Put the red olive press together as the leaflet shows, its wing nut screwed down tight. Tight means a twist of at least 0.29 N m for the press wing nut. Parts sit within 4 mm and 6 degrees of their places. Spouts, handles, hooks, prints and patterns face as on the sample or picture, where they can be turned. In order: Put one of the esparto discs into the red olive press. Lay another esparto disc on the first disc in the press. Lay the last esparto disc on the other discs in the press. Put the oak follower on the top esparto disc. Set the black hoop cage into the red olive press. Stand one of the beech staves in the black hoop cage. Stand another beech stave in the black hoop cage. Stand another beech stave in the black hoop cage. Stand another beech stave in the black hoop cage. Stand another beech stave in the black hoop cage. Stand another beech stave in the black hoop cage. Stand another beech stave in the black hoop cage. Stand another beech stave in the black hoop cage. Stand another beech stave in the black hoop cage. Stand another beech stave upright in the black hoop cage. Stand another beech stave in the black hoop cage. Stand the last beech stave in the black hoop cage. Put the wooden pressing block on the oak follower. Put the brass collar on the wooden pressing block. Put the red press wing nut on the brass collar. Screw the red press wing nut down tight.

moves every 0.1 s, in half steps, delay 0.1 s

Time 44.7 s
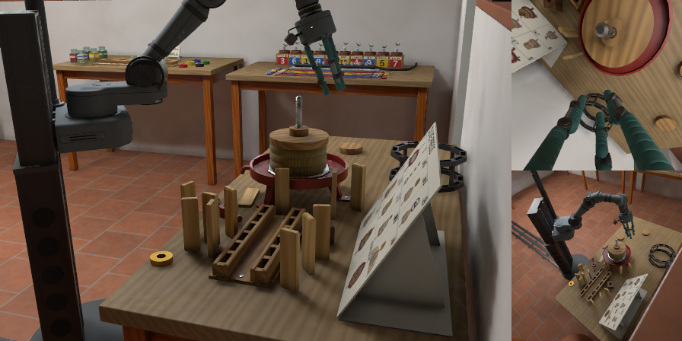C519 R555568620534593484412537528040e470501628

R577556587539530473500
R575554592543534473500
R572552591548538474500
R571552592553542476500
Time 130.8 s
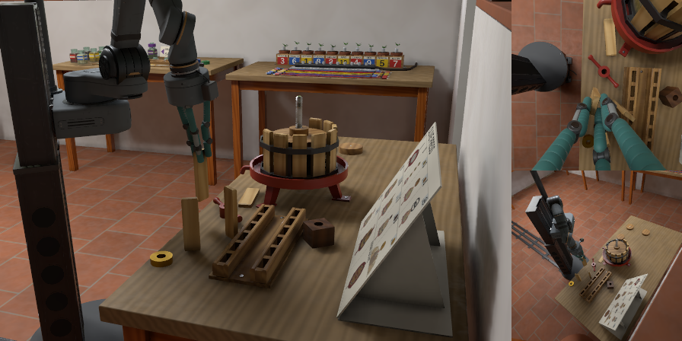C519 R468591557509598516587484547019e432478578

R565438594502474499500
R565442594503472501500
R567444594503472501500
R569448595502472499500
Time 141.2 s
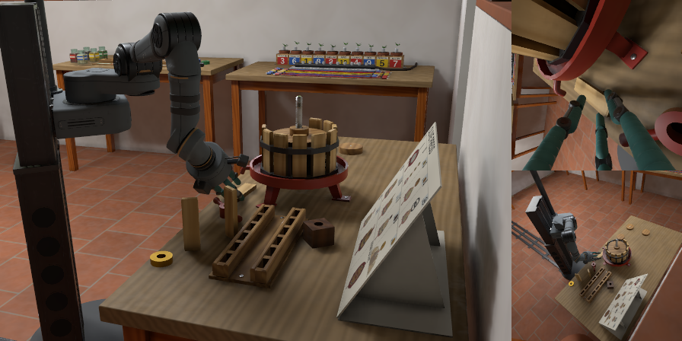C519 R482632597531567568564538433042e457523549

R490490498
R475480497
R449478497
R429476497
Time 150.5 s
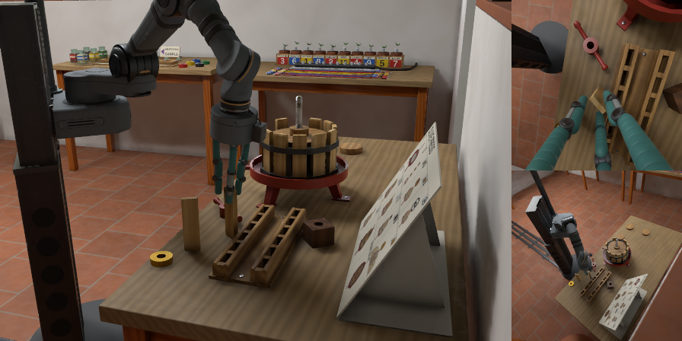C519 R483610536488598515581500559034e459503561

hold
hold
hold
hold
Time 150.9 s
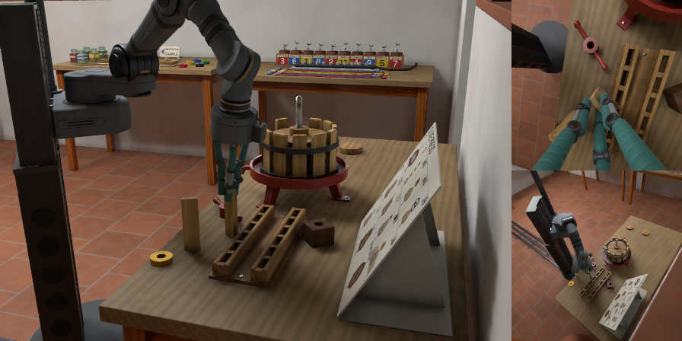C519 R483610536488598515581500559020e459503561

hold
hold
hold
R502474506500502500500
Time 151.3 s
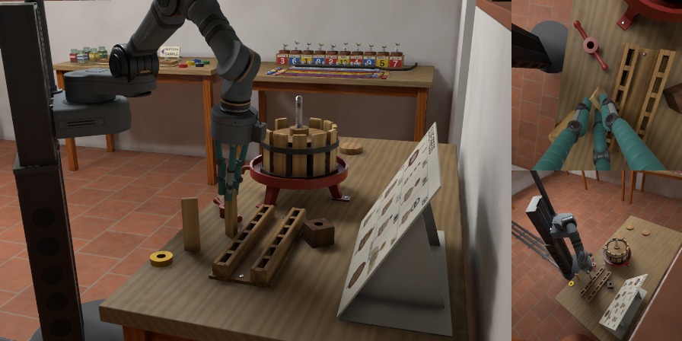C519 R483610536488598515581500559019e459503561

R503446518500506500500
R505428550498518501500
R507424579498528501500
R511430599498536501500
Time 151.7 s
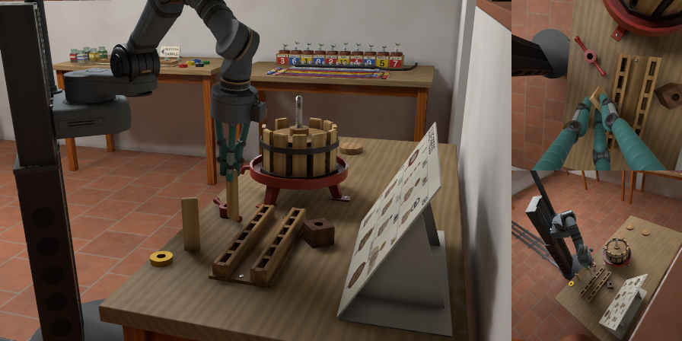C519 R484598543490598515586501551019e456496567

R513440609500540500500
R513446616500542500500
R511450616500542500500
R514452618500544500500
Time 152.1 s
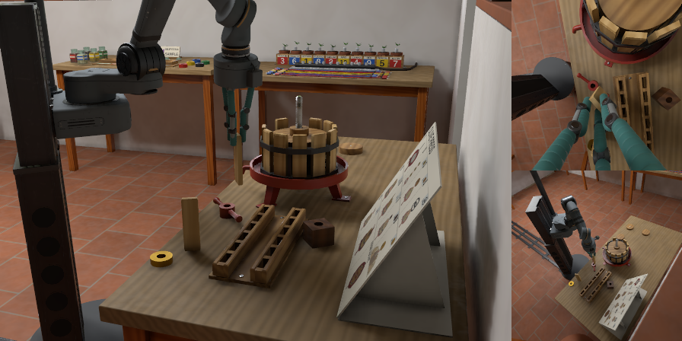C519 R486584567496599515597500523019e451484587

R516452617503544501500
R518452616503544501500
R520454615503544501500
R526456615504546498500
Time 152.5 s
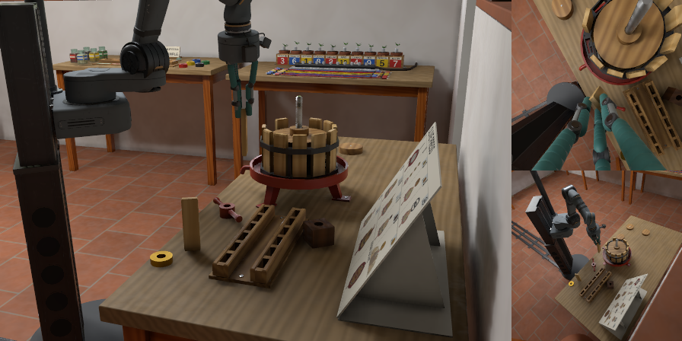C519 R490574593501599515599500489019e443477608

R536458608504548498500
R550470585504544500500
R559484560504538500500
R554496532506528498500
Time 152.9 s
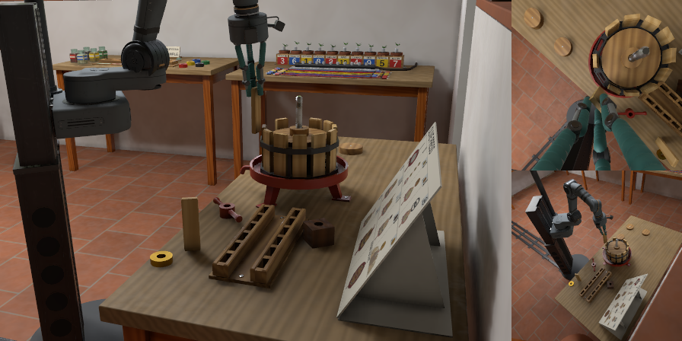C519 R499566614507599515590501456019e440476622

R538502513503518497500
R518502501
R506500500
hold
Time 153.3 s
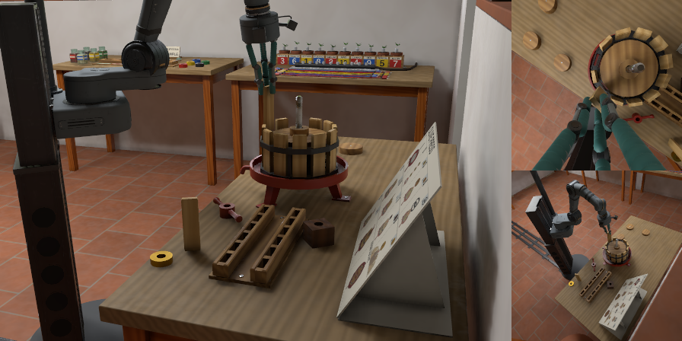C519 R506566617509598516584500446019e445477623

hold
R499510498
R499522498501502502500
R501534497
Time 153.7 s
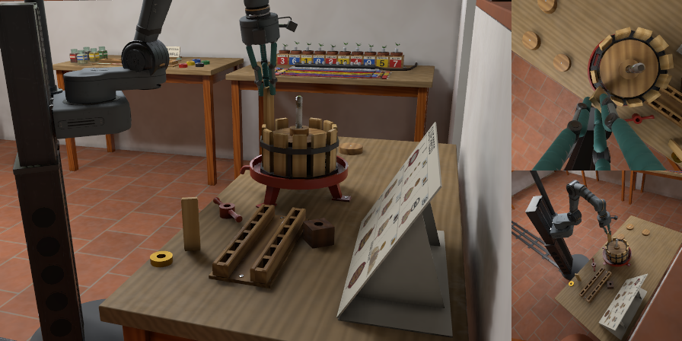C519 R506568617509598516584500446019e445477623

R500546500500500500500
R500562500
R499574498
R499566498
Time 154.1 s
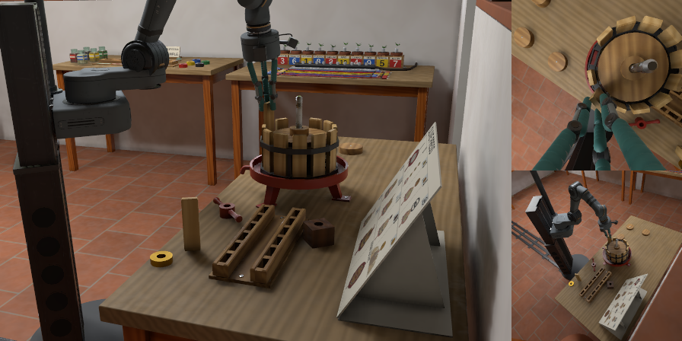C519 R506580617509598516584501446019e449479622

R500548500
R498534501
R498526501
R499516498
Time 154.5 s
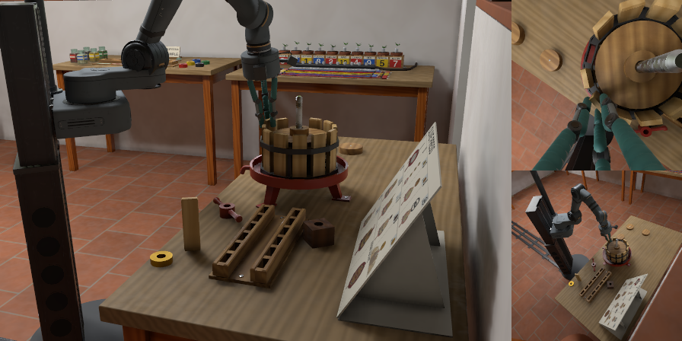C519 R506590617509598516584501446019e454482621

hold
hold
R500500500
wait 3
R500500500500500500510
R500500500500500500509
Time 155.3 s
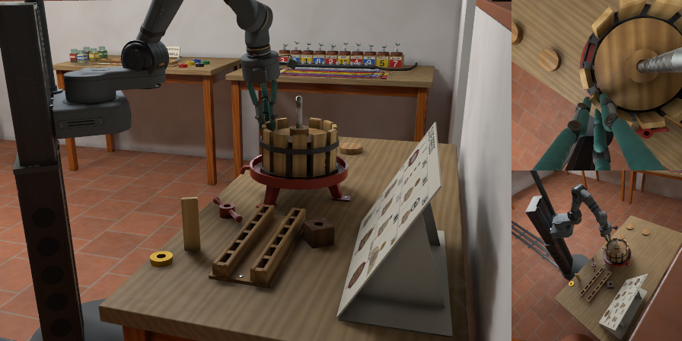C519 R506591617509598516584501446019e454482621

hold
hold
R500492500500500500507
R498470496
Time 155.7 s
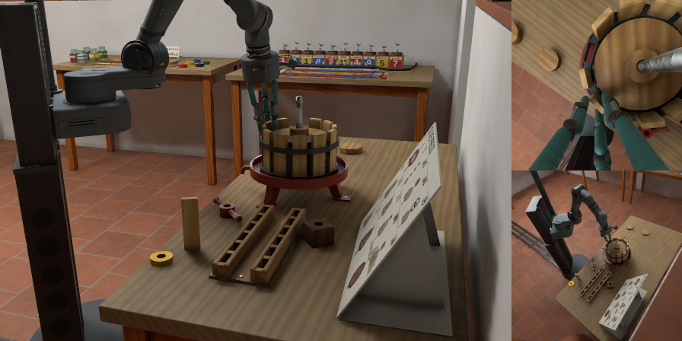C519 R506591617509598516584501446028e454482621

R492452482
R475450450497498499500
R462462418497496497500
R452486399497496497500
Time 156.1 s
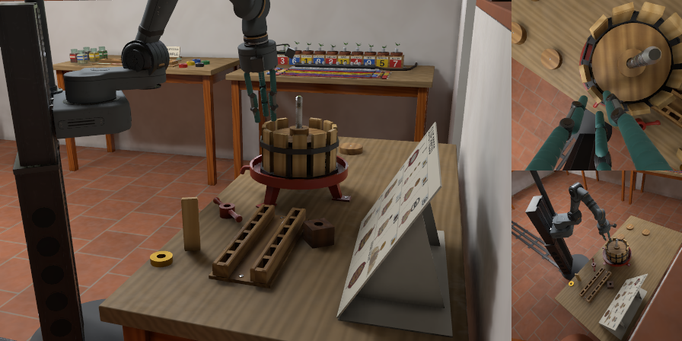C519 R503583612510598515584500446035e449479620

R449508391495496498500
R447518388495496498500
R448522390495496498500
R450524389495496498500
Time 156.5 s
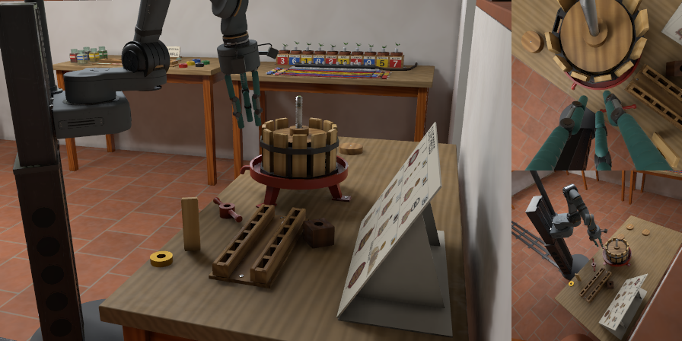C519 R492582589512598512586495449035e443478609

R449524387493496499500
R448524390493496499500
R449526391494496496500
R450526389494496496500
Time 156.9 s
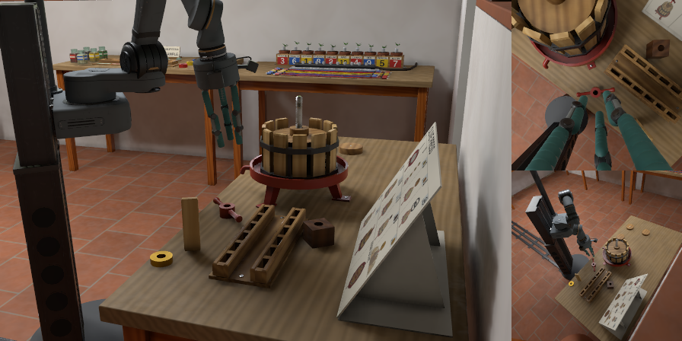C519 R481588564514599509588492452035e441479594

R448528390493496499500
R449530391493496499500
R453530396492498497500
R457532405494498496500
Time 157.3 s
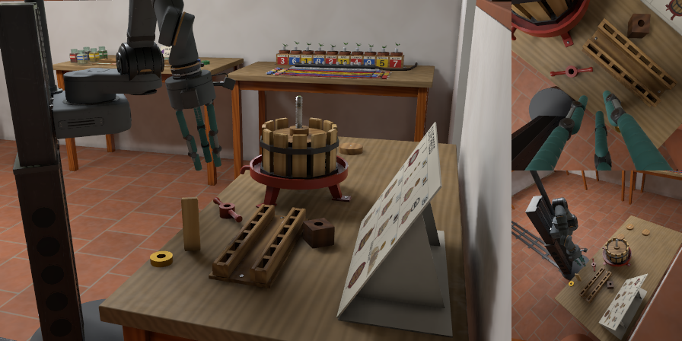C519 R470594540516598506589488456035e438483576

R464530424495498498500
R478524446495498498500
R488516470
R495506489
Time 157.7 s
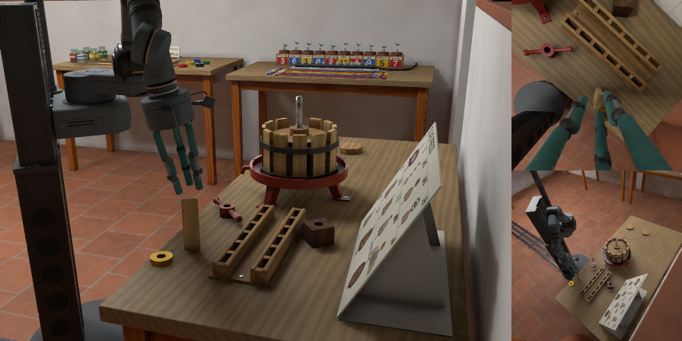C519 R462601523518598504589485458035e434489562

hold
R500500500
hold
R503508501
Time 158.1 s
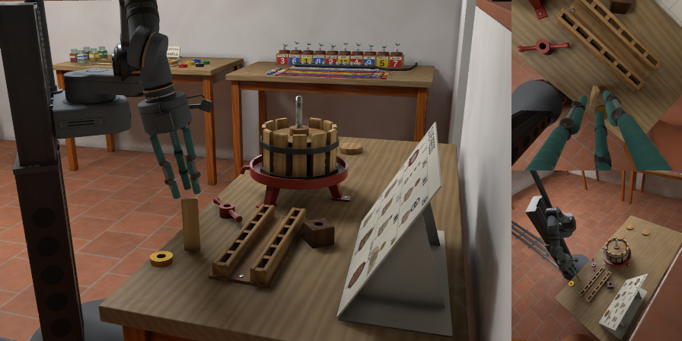C519 R461602521519598503589484458035e434489561

R504524500
R507538501
R505538502
R503526501
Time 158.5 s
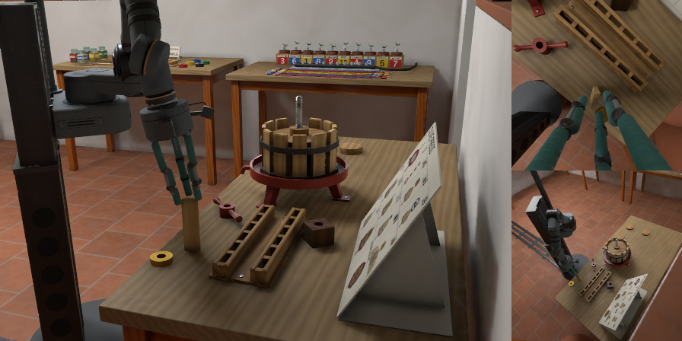C519 R462606521518598503589484458035e435492559

R500512500498500501500
hold
hold
R500500500500500500473
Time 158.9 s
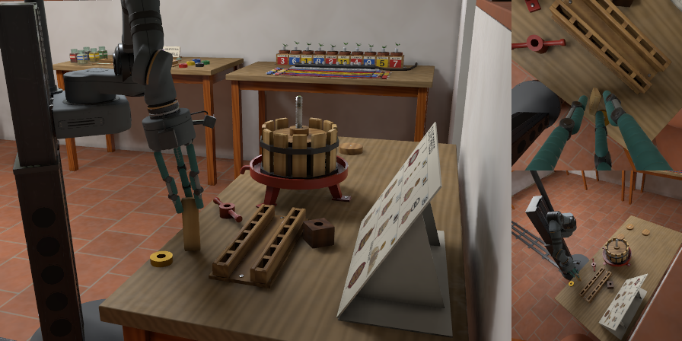C519 R462610521518598502589484458035e436494558

hold
hold
hold
hold
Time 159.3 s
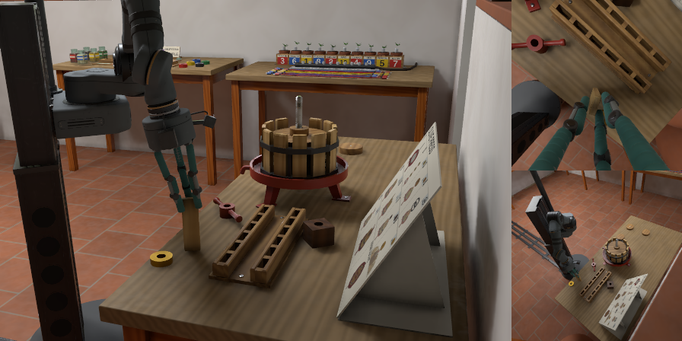C519 R462610522518598502589484458024e436494558

hold
hold
hold
hold
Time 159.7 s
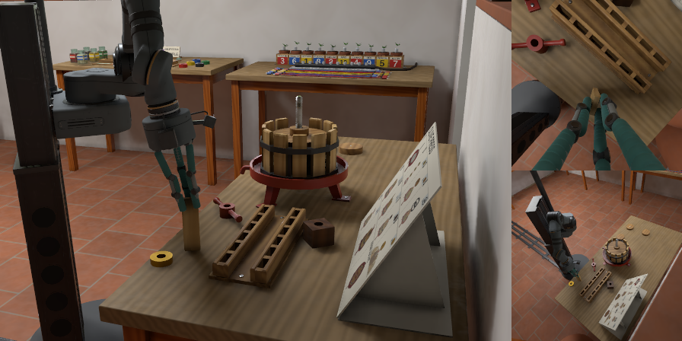C519 R462610521518598502589484458019e436494558

hold
R504474505
R510446513
R524426538500502500500
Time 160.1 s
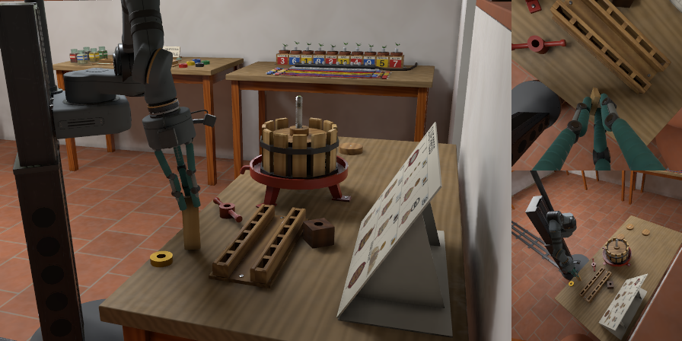C519 R463608522518598502589484458019e436492559

R540418561
R552422578501502502500
R556428587503504501500
R558434588
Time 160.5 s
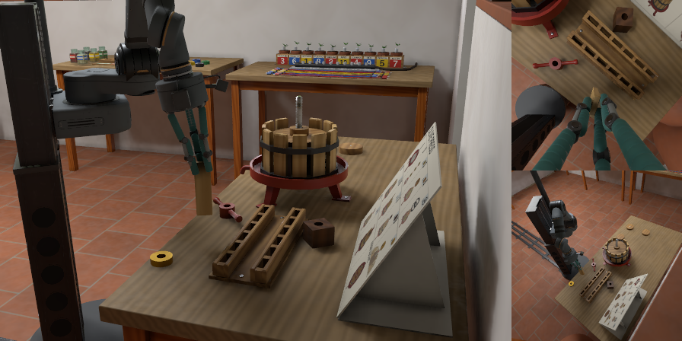C519 R470591533518598501589484457019e437483576

R559436590502502499500
R562438591503504501500
R561440590501504502500
R561442590500504500500
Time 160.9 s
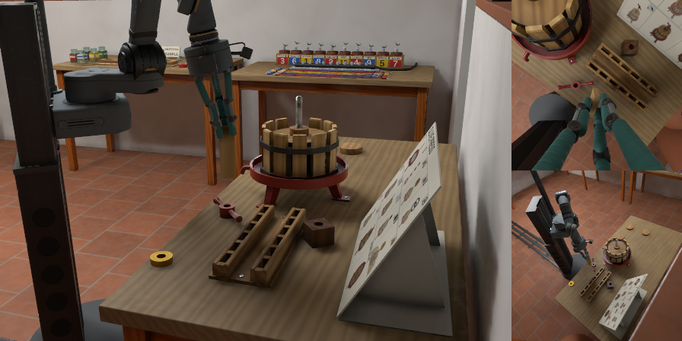C519 R483576553518598501587485454019e438478595

R560442592
R561446594502502499500
R561450596502504499500
R564460597
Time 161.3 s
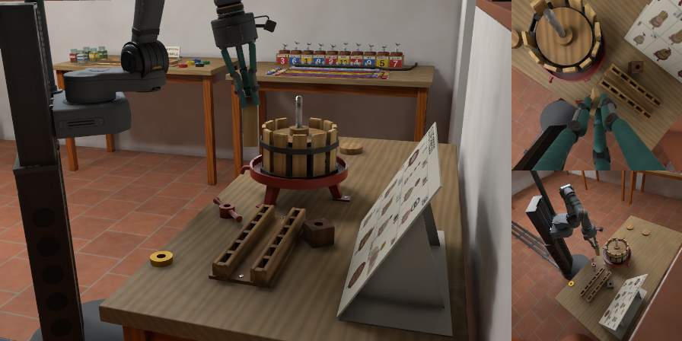C519 R497563573518598500586485452019e439476609

R563472600502502499500
R564486603502504499500
R565500605
R565512605499502498500
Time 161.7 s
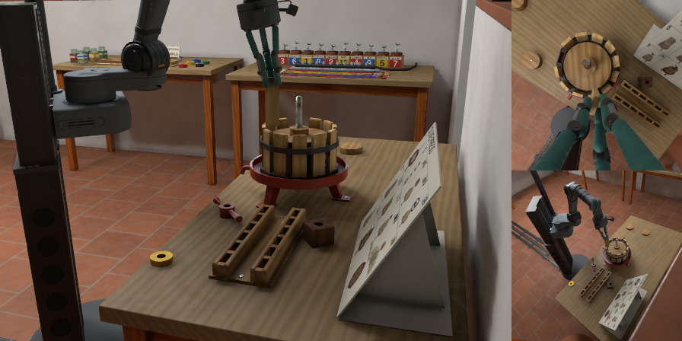C519 R511557596517599500585485449019e444477619

R566520602499504498500
R557528591
R543534577501502497500
R526530557501502497500
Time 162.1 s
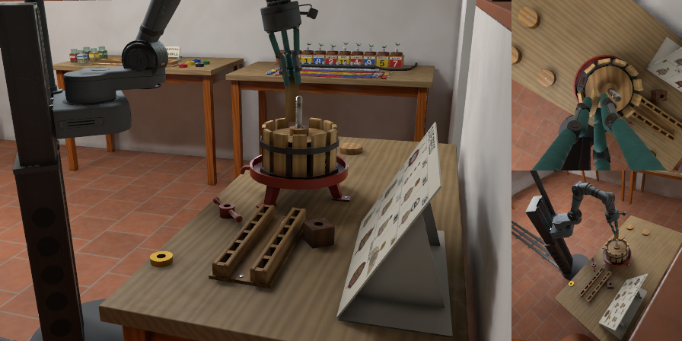C519 R524561618517599499584485447019e454481628

R513524536
R504512516
hold
hold
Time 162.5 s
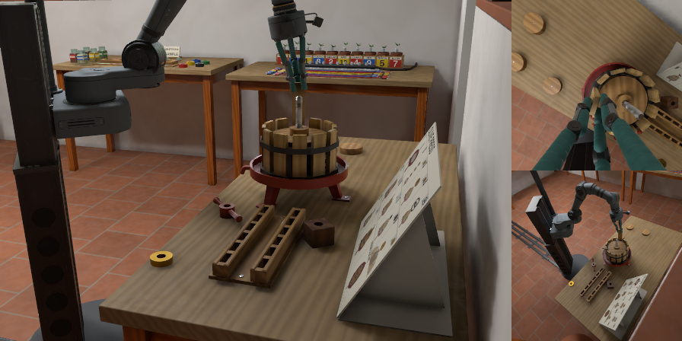C519 R528567627518598498583484446019e457483633

R499500498
hold
R499506498
R499516498502502499500
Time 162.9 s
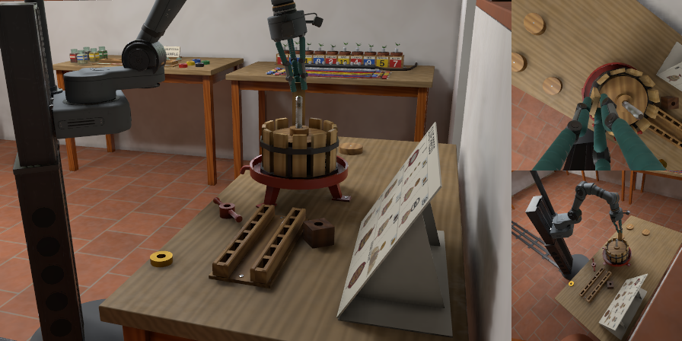C519 R528567627518598499583484446019e457483633

R499528498
R499538498
R500554500
R500570500
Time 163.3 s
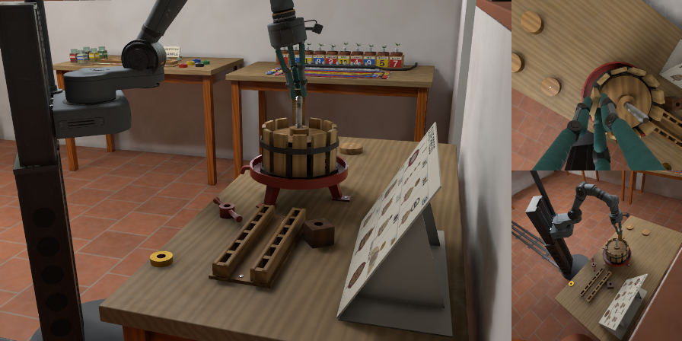C519 R528572627518598500582485445019e458484633

R500572500
R500556500
R500540500
R500530500
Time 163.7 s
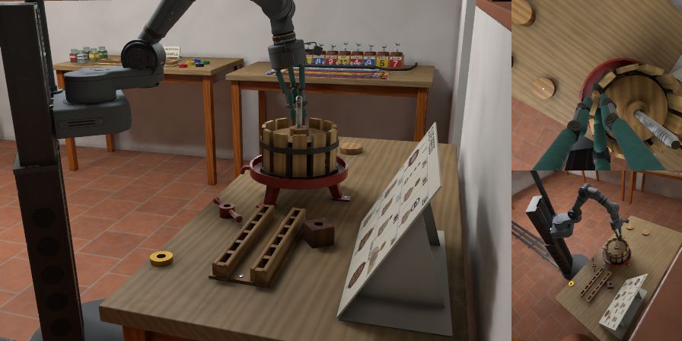C519 R528587627518598500582485445019e462487633

R500520500
hold
hold
R500500500
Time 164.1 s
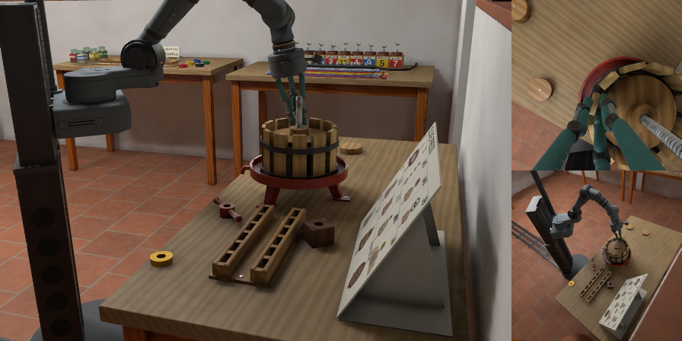C519 R528592627518598500582484445019e463489633

hold
R500500500500500500510
R500500500500500500509
hold
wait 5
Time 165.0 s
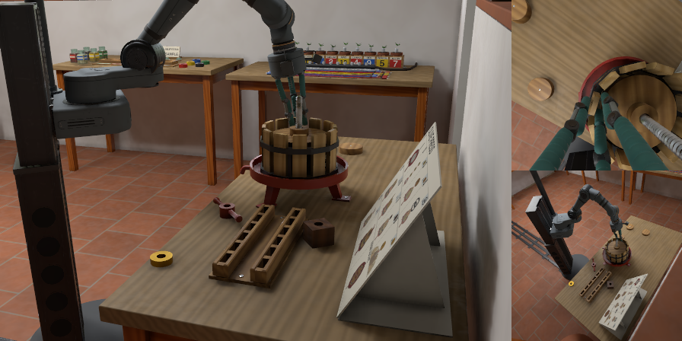C519 R528591627518598500582485445028e463489633

R500488500500500500540
R497466499500500500540
R493442483496492502540
R489426457491476504540
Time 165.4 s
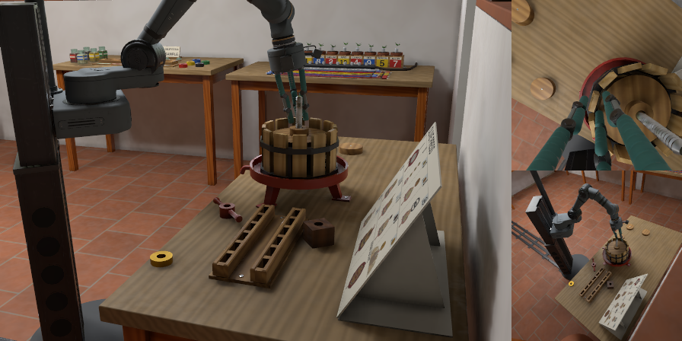C519 R527586626518598499583484446036e462488633

R488430425486460504540
R493450399483448507500
R493474384482444509500
R491498378482446509500
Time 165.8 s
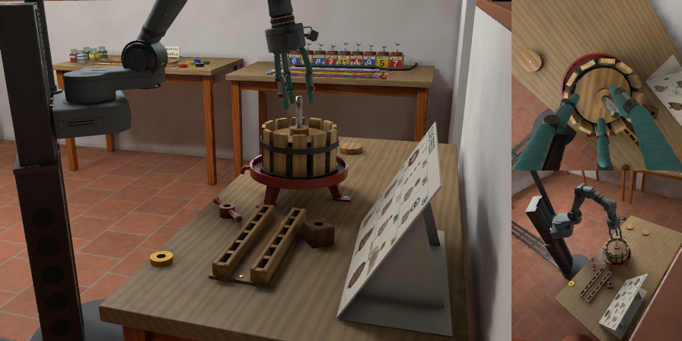C519 R525573608516599494596483478071e458484626

R492518380484450509500
R499528382486454508500
R508538384488458507500
R516546387488462507500
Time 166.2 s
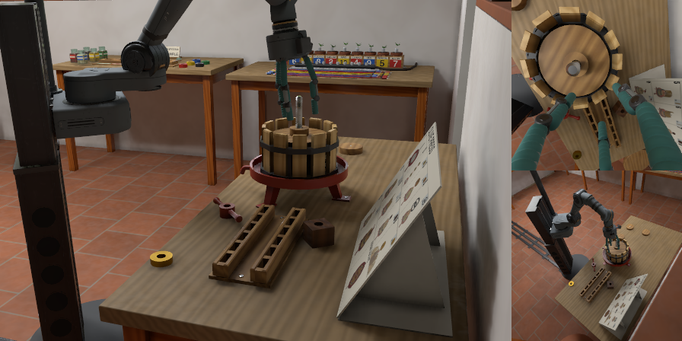C519 R524577582512599488598490516080e462486612

R518554391488464507500
R518562397490464506500
R520570401490464506500
R519574405490464506500
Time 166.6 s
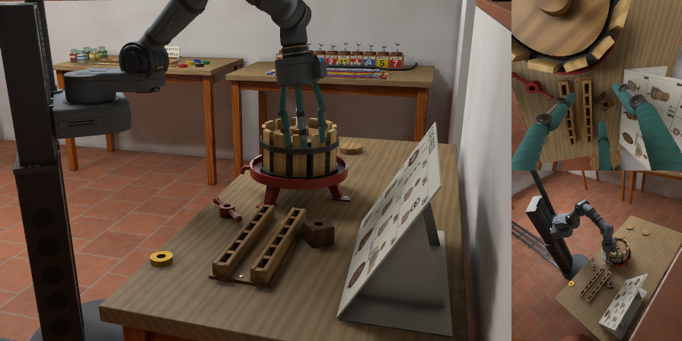C519 R528590558510598484590498544080e470495596

R518578408490466506500
R519580410490466506500
R518578417492470508500
R516572429492474506500
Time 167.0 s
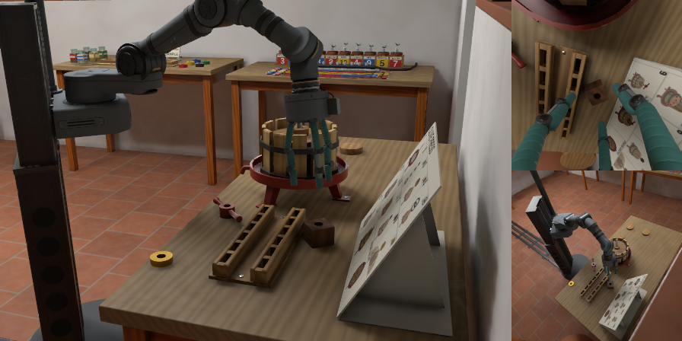C519 R532608538508598480575507566080e478510581

R515558446493480503500
R511540465496486502500
R508522482
R503508492497498499500
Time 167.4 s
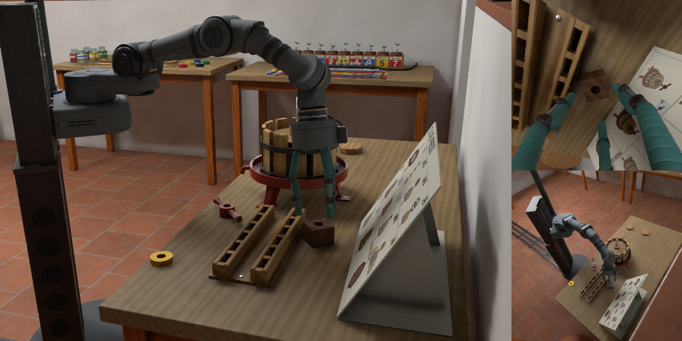C519 R534619527507597478565512575080e481526572

hold
hold
hold
R502516499
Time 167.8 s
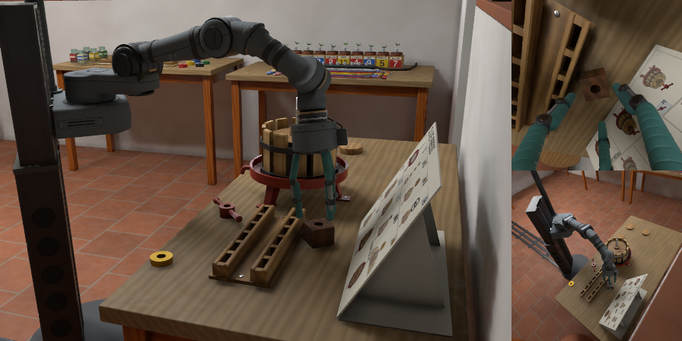C519 R534620527507597477565513575080e481527572

R504532498
R505544496
R504548494499500498500
R502538495
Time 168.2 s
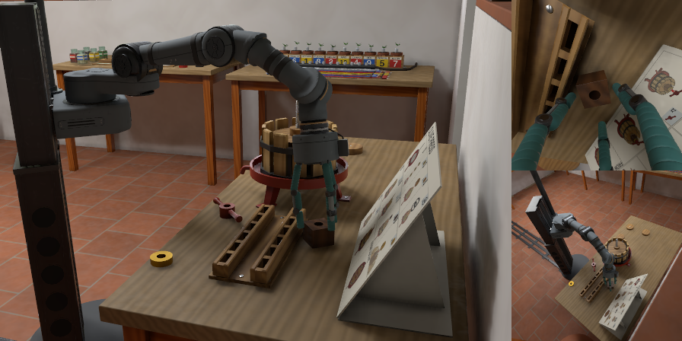C519 R535627526507597477565513575080e482531571

R503524497
R501512497
hold
hold
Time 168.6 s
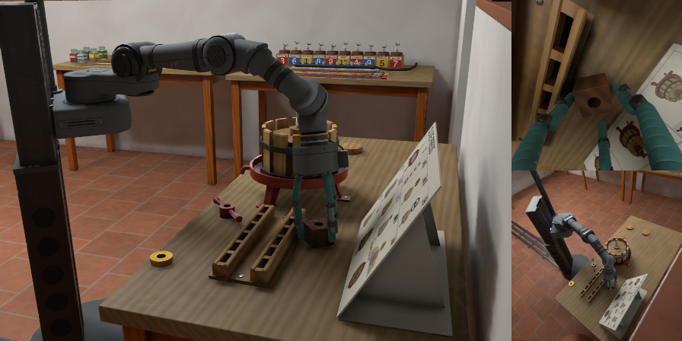C519 R535632526508597477565513575080e483536570

R500500500500500500473
R500500500
hold
hold
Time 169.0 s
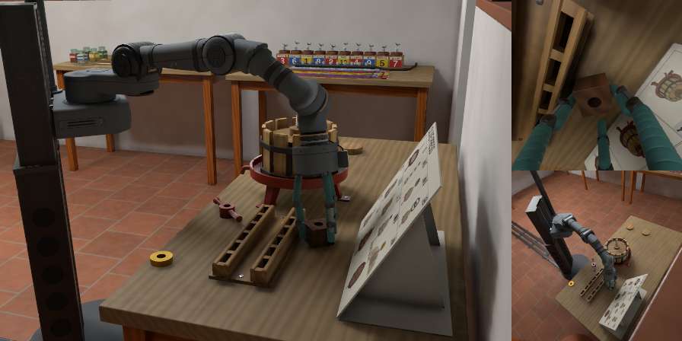C519 R535632526508597477565513575068e483536570

hold
hold
hold
hold
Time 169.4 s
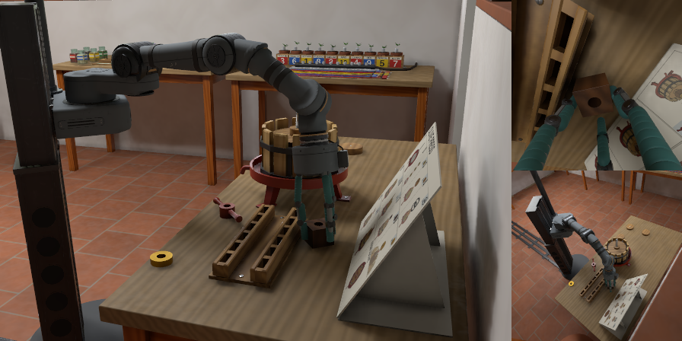C519 R535632526508597477565513575063e483536570

hold
hold
R501476502
R499450509502502499500
R496422528502508499500
